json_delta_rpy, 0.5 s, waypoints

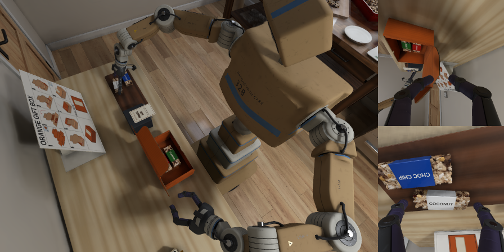R 525 -572 897, 37 -7 -93, 19 98 0, 126, tips 0 -73 146, 0 72 147. L 554 185 1069, 33 -75 -58, 91 41 -1, 28, tips 0 23 146, 0 -22 147. Base. Camera 593 248 1781, -29 -37 -88, -85 52 6

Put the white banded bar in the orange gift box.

{"right": {"position": {"x": 0.4, "y": 0.3, "z": -6.9}, "rotation": {"roll": -0.2, "pitch": 0.0, "yaw": 0.4}, "grip": 0.88, "thumb": {"thumb_x": 0.0, "thumb_y": 7.6, "thumb_z": 0.2}, "index": {"index_x": 0.0, "index_y": -9.7, "index_z": 0.2}}, "left": {"position": {"x": -0.1, "y": 0.2, "z": 0.0}, "rotation": {"roll": -0.1, "pitch": 0.0, "yaw": 0.0}, "grip": 0.23, "thumb": {"thumb_x": 0.0, "thumb_y": 0.0, "thumb_z": 0.5}, "index": {"index_x": 0.0, "index_y": -0.1, "index_z": 0.0}}, "base": {"forward": 0.2, "left": -0.2, "turn_left": 0.0}}
